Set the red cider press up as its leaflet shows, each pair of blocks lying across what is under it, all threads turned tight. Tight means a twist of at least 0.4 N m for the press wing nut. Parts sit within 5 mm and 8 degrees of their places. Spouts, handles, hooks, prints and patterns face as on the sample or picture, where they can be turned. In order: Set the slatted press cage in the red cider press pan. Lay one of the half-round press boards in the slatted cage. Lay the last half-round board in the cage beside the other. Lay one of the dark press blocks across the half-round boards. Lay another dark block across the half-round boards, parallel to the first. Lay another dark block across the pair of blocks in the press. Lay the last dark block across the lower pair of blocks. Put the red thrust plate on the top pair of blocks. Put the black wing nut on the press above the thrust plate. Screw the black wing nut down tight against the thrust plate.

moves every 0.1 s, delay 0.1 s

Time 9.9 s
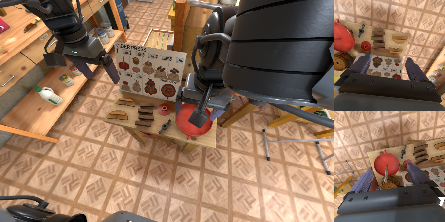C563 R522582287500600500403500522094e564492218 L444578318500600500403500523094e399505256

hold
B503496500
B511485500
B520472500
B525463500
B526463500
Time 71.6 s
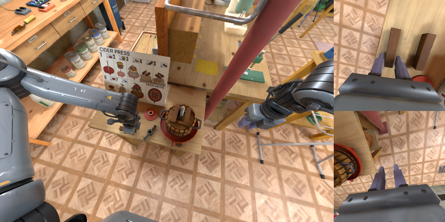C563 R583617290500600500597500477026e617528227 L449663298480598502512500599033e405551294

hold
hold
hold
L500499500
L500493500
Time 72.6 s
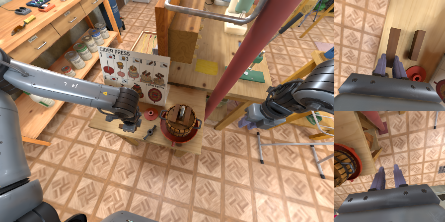C563 R583617290500600500597500477026e617528227 L454651297480598503514500599022e405545292

L541468496499503500500
L541468496500503500500e535474495
L540469496500503500500e536470491
L540469496500504500500e534474490
L541469496500503500500e534474487
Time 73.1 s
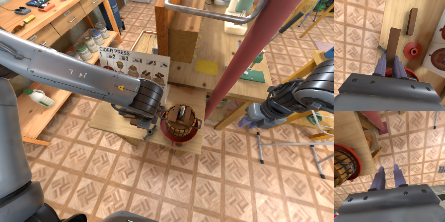C563 R583617290500600500597500477026e617528226 L476633295480598504520500598022e423530290

L540469495500503500500e534473483
L541470495500503500500e534478483
L543473496500503499500e534486486
L546480496500504499500e537493488
L548487496500504500500e541498489
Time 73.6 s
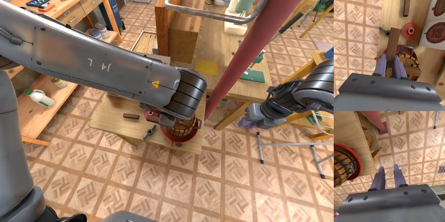C563 R583617290500600500597500477026e617528227 L499617293481598505526500597022e442518283

L546497498e542504491
L541503503500502500500e539507492
L529503508
L518501509
L509500507
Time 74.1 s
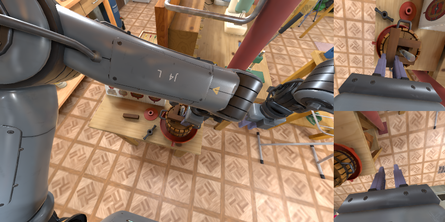C563 R583617290500600500597500477026e617528227 L520616294480598506530500596022e463520278

L504500504
hold
hold
L500500500
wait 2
L500501500
L500503500500499499500
L499505500
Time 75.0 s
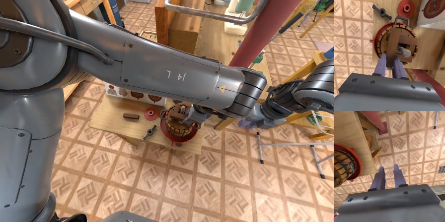C563 R583617290500600500597500477026e617528226 L522616296481598506530500596022e466521277

L499506501
L500507501
L501507500
hold
hold
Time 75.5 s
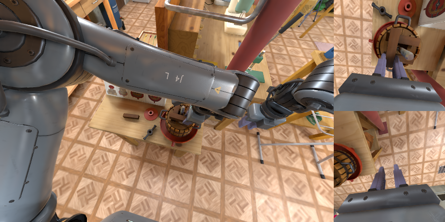C563 R583617290500600500597500477026e617528226 L522619296481598506529500596022e466523279

L500501500500500500511
hold
hold
hold
hold
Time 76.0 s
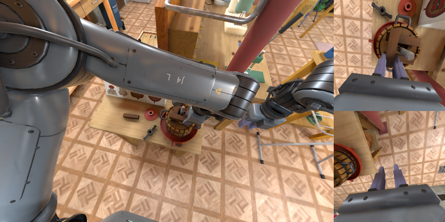C563 R583617290500600500597500477026e617528226 L522619296481598506529500596022e466523279

hold
L500499500
L500492500
L498485499
L488481495e485484493
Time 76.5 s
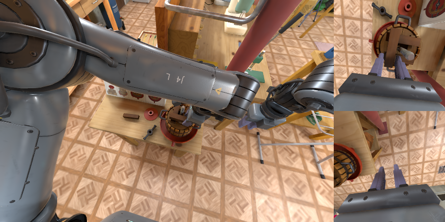C563 R583617290500600500597500477026e617528227 L522618296481598506529500596033e466523278

L475481492500499500500e474476490
L460486493500498500500e462478496
L451493497499498500500e454486504
L450501508499497500500e455495507
L453508518500497500500
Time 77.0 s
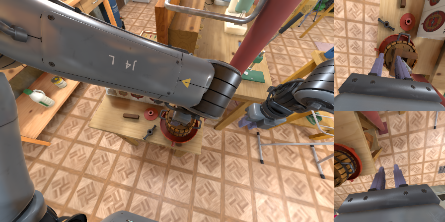C563 R583617290500600500597500477026e617528226 L506611293481598505527500596033e450513276

L457518521500497501500
L460527521500496501500e471517517
L462533519500496500500
L464536518500497500500
L465536518500497500500
